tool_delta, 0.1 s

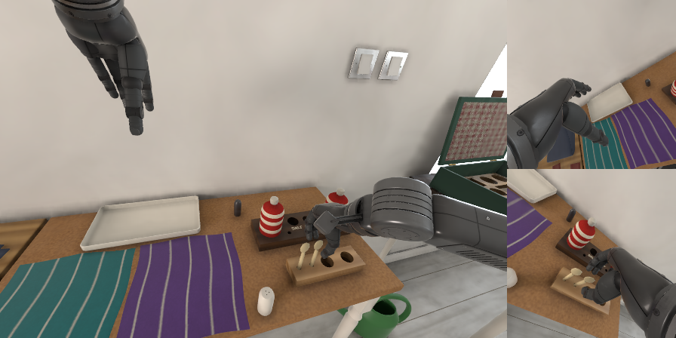R 174 372 313, -1 100 1, -26 -1 97, 35, tips 15 22 125, 24 71 125, 6 72 126, -10 40 66, -21 39 60. L -167 96 311, 0 100 0, 32 0 -95, 96, tips 15 12 123, 21 -106 124, 4 -106 125, -13 -107 122, -28 -104 102. Base. Head -19 19. Camera 479, 3 51 86, 100 -7 0

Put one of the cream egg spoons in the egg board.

R499500500500500500489t500506500i500495500m500494500r500500499l500500500 B500500500
